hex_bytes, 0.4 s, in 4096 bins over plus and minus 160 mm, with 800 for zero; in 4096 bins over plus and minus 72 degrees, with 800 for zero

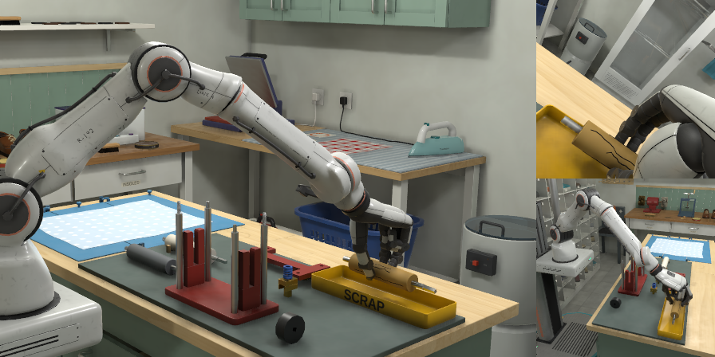R 253 571 1740, 13 98 13, 73 -18 66, 33, tips 22 39 176, 33 93 178, 8 93 178, -15 61 79, -31 60 72. Base. Camera 660, 0 21 98, 100 -1 0

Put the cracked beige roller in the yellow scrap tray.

85A76D9218077F97C5DE27EE7FE806800800800800800800800800800800800800800800800
